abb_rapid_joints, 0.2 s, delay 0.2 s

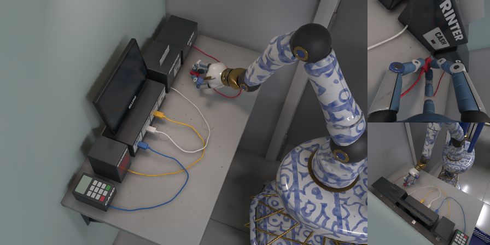R joints 38 32 -1 128 -4 -37 62, 507 -348 51, 68 -50 -54, -29 -86 43, 16, tips 0 -18 146, 10 6 144, -15 9 146. Torso joints 470. Camera 493 611 1300, 3 -51 -86, -100 -6 0
MoveAbsJ [37.8,31.8,-1.3,127.8,-4.4,-37.2,62.2], vmax, fine, tool0;
g_MoveTo 15.5;
Set_thumb [0.0,-17.6,146.5];
Set_index [10.5,6.1,144.1];
Set_middle [-14.7,9.4,146.4];
Set_torso [470.4];

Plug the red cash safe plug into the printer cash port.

MoveAbsJ [52.6,32.6,7.1,122.8,-36.5,-34.0,73.0], vmax, fine, tool0;
g_MoveTo 0.0;
Set_thumb [0.0,-9.5,143.4];
Set_index [5.3,3.5,141.5];
Set_middle [-6.6,0.7,141.4];
